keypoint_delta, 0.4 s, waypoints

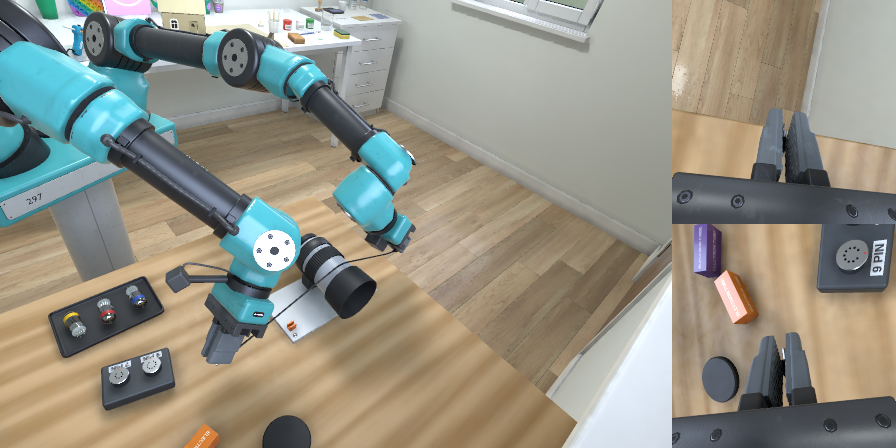R -107 526 304, -31 76 -57, -62 30 73, 7. L 207 527 590, 59 76 28, 66 -26 -70, 8. Camera 599, 8 64 76, 99 -13 0

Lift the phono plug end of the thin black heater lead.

R510539515501512514511507504 L490536491485511502493507490
